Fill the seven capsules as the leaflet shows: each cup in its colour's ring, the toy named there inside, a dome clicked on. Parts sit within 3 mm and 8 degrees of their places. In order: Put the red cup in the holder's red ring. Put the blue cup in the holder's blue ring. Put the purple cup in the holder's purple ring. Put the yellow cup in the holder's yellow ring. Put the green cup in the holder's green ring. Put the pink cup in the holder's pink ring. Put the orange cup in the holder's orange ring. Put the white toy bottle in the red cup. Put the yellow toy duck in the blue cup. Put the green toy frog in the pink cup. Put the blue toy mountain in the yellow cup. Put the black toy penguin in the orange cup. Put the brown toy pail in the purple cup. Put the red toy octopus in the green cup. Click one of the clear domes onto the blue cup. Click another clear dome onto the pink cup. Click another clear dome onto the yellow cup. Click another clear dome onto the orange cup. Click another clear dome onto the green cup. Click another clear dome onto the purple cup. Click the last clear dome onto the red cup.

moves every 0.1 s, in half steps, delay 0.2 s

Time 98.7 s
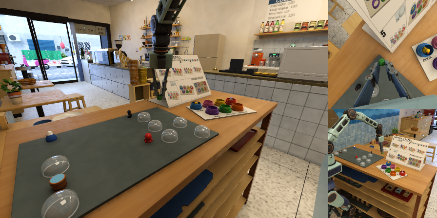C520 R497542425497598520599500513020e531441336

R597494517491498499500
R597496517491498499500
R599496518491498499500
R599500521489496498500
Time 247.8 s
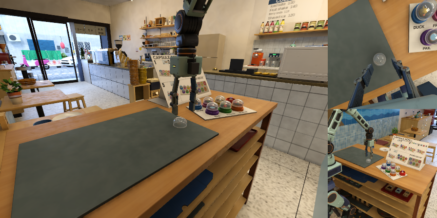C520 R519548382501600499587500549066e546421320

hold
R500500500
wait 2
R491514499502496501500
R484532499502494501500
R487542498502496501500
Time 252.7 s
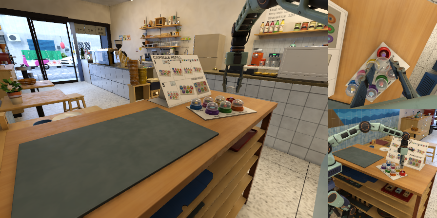C520 R591544449500600499597499475051e574460364

R502504504
hold
hold
hold
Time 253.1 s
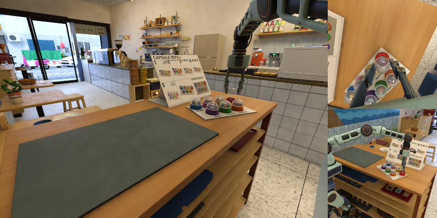C520 R594547451500600500596500474051e577465366

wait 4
R500514500
R502528501
R502534501
R502528501
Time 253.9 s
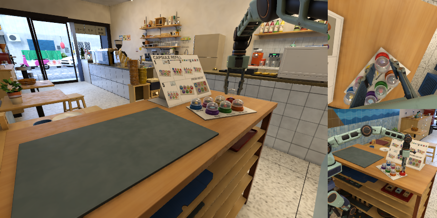C520 R594549451500600500596500474051e577465366

R500522500
R499516502501500498510
R499508502
R500502500500500500500
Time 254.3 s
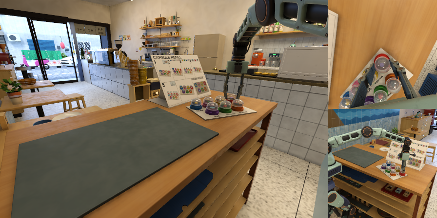C520 R594555451500600500596500474051e577468367

hold
hold
R500500500500500500490
hold
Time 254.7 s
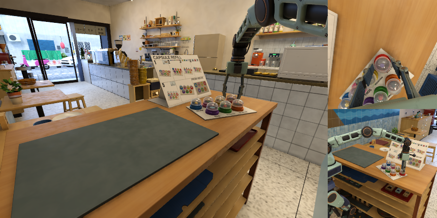C520 R594555452500600500596500474061e576468367

hold
hold
hold
R500500500500500500508
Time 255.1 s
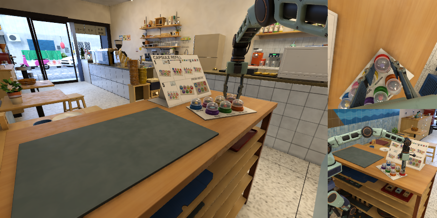C520 R594555452500600500596500474052e576468367

hold
hold
hold
R500492500
R498480499
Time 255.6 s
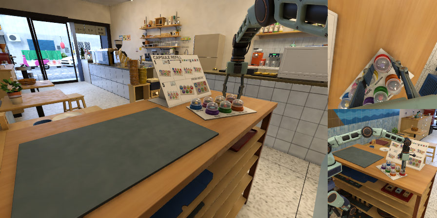C520 R594555452500600500596500474060e576468367

R498468499
R500462500
R501468498
R501486498
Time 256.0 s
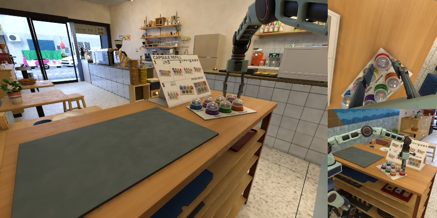C520 R594551451500600500596500474060e576466367

hold
R499502502500500500460
R500500500500500500460
R500500500500500500460
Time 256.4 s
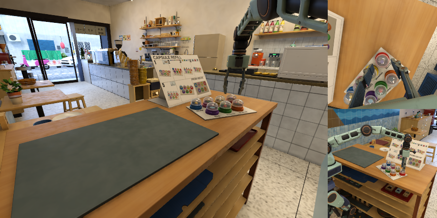C520 R594547451500600500596500474060e576465366

R500500500500500500469
hold
hold
R500502500
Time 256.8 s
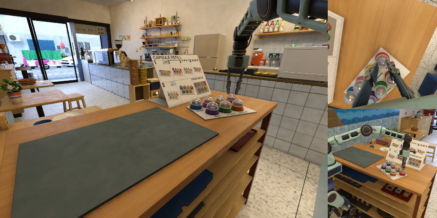C520 R594547451500600500596500474022e576465366

R500508500
R500516500
R500520500
R500526500
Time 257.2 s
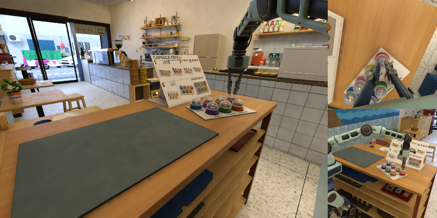C520 R594548451500600500596500474018e576465366

R500532500
R500538500
R498538499
R498534499
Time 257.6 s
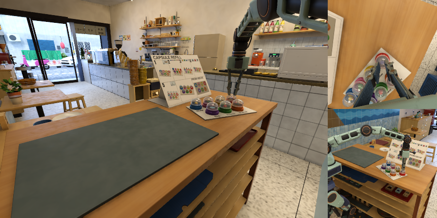C520 R594549451500600501596500474018e576465366

R498520499
R500506500
R500496500
R501490498499500502540
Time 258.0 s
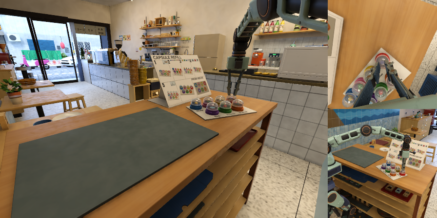C520 R594549451501600501597500474018e576465366

R500488500500500500540
R500494500500500500540
R498500499500500500533
hold
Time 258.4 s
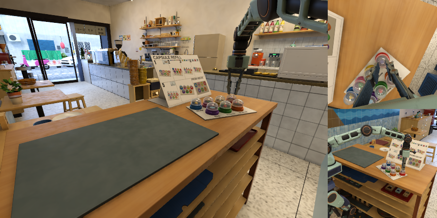C520 R594547451500600500596500474028e577465366

hold
R502502501
R502516501
R500532500
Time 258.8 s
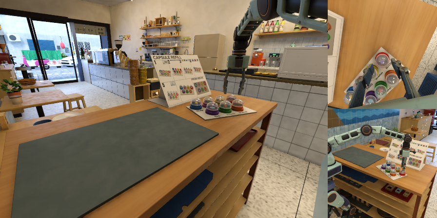C520 R594547451500600500596500474061e576465366

R499534502
R499526502
R500516500
R501508498
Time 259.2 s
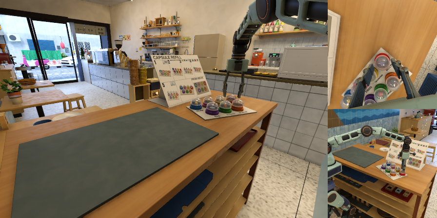C520 R594552451500600500596500474061e576467367

R500504500
hold
hold
R500500500500500500490
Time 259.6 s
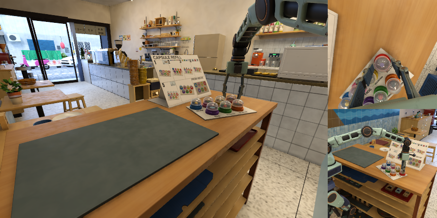C520 R594555451500600500596500474061e576467367

hold
hold
hold
hold
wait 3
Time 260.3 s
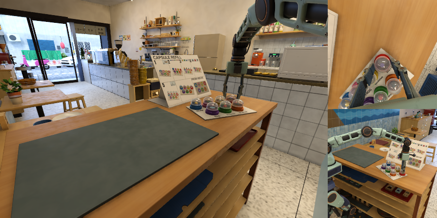C520 R594555451500600500596500474056e576468367

R500498500
R500494500
R500490500
hold
hold
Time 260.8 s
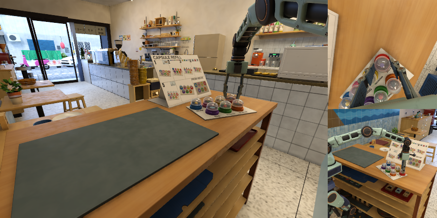C520 R594554451500600500596500474052e576467367

R500500500
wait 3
R500504500
R500508500500500500509
R500508500
hold
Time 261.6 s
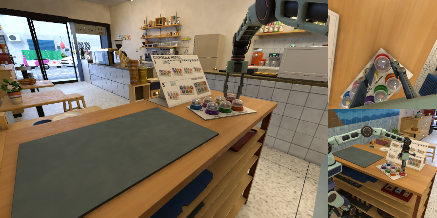C520 R594554451500600500596500474052e576467367

hold
hold
hold
R501474498
R501446496500500500529
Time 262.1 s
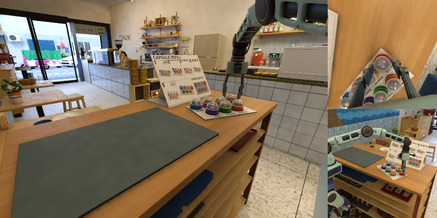C520 R594555451500600500596500474061e576467367

R498420482e486452481
R496412463
R494414448
R494432441
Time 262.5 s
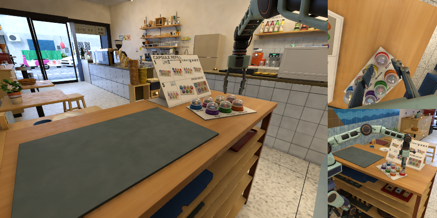C520 R594545450500600500596500474069e575462365

R496452452
R498468467
R498486484
hold
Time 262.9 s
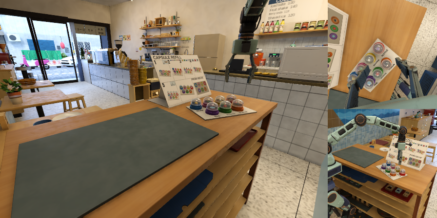C520 R593530439500600501597500474090e571444354

R500500500
hold
hold
hold
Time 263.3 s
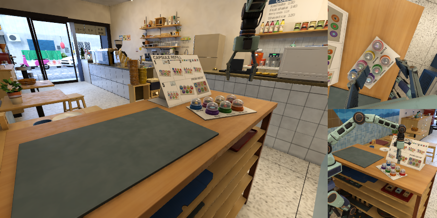C520 R593527436500600500597500474090e571442353

hold
hold
hold
hold
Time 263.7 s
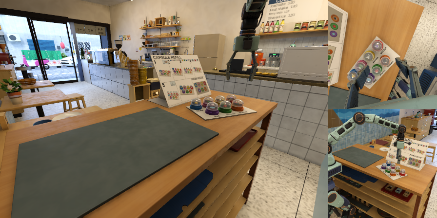C520 R593527436500600500597500474090e571442353

hold
hold
hold
hold
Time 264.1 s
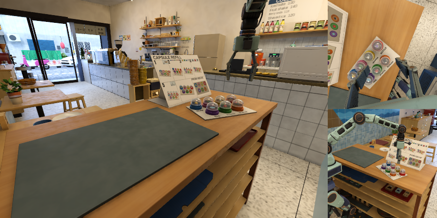C520 R593527436500600500597500474090e571442353

done
